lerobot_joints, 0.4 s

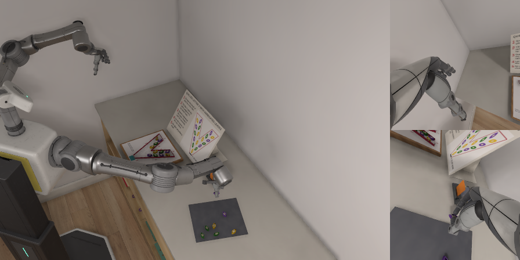R joints -7 90 -22 69 127 -45 -57, 366 -794 59, -17 -3 -99, 95 26 -17, 1, tips 18 38 122, 19 63 123, 7 47 74, -10 44 66. L joints 109 34 -70 72 -103 86 -118, 672 -53 492, 0 0 -100, -100 0 0, 104, tips 9 10 133, 25 -112 135, 6 -113 135, -11 -113 131. Torso joints 777. Base. Camera -747 -995 1547, 70 20 -68, 29 -96 1
{"right_j1.pos": -6.8, "right_j2.pos": 89.9, "right_j3.pos": -22.5, "right_j4.pos": 68.6, "right_j5.pos": 127.3, "right_j6.pos": -45.2, "right_j7.pos": -56.6, "right_grip.pos": 1, "right_thumb_x.pos": 17.6, "right_thumb_y.pos": 37.9, "right_thumb_z.pos": 122.3, "right_index_x.pos": 18.8, "right_index_y.pos": 63.3, "right_index_z.pos": 123.2, "right_middle_x.pos": 7.1, "right_middle_y.pos": 47.0, "right_middle_z.pos": 73.9, "right_ring_x.pos": -10.5, "right_ring_y.pos": 44.4, "right_ring_z.pos": 65.7, "left_j1.pos": 109.1, "left_j2.pos": 34.3, "left_j3.pos": -70.1, "left_j4.pos": 72.3, "left_j5.pos": -103.3, "left_j6.pos": 86.5, "left_j7.pos": -118.5, "left_grip.pos": 100, "left_thumb_x.pos": 8.8, "left_thumb_y.pos": 9.9, "left_thumb_z.pos": 133.1, "left_index_x.pos": 24.9, "left_index_y.pos": -112.5, "left_index_z.pos": 134.8, "left_middle_x.pos": 6.5, "left_middle_y.pos": -112.6, "left_middle_z.pos": 135.3, "left_ring_x.pos": -11.4, "left_ring_y.pos": -113.2, "left_ring_z.pos": 131.3, "t1.pos": 777.3, "forward.pos": 0.0, "left.pos": 0.0, "turn_left.pos": 0.0}

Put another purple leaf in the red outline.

{"right_j1.pos": -3.8, "right_j2.pos": 89.5, "right_j3.pos": -21.9, "right_j4.pos": 79.6, "right_j5.pos": 123.5, "right_j6.pos": -47.7, "right_j7.pos": -60.9, "right_grip.pos": 0, "right_thumb_x.pos": 17.5, "right_thumb_y.pos": 40.6, "right_thumb_z.pos": 121.4, "right_index_x.pos": 19.0, "right_index_y.pos": 61.8, "right_index_z.pos": 123.0, "right_middle_x.pos": 7.0, "right_middle_y.pos": 47.0, "right_middle_z.pos": 73.8, "right_ring_x.pos": -10.4, "right_ring_y.pos": 44.4, "right_ring_z.pos": 65.6, "left_j1.pos": 109.0, "left_j2.pos": 34.3, "left_j3.pos": -70.1, "left_j4.pos": 72.4, "left_j5.pos": -103.3, "left_j6.pos": 86.4, "left_j7.pos": -118.4, "left_grip.pos": 100, "left_thumb_x.pos": 8.8, "left_thumb_y.pos": 9.9, "left_thumb_z.pos": 133.1, "left_index_x.pos": 24.9, "left_index_y.pos": -112.5, "left_index_z.pos": 134.8, "left_middle_x.pos": 6.5, "left_middle_y.pos": -112.6, "left_middle_z.pos": 135.3, "left_ring_x.pos": -11.4, "left_ring_y.pos": -113.2, "left_ring_z.pos": 131.3, "t1.pos": 777.8, "forward.pos": 0.0, "left.pos": 0.0, "turn_left.pos": 0.0}
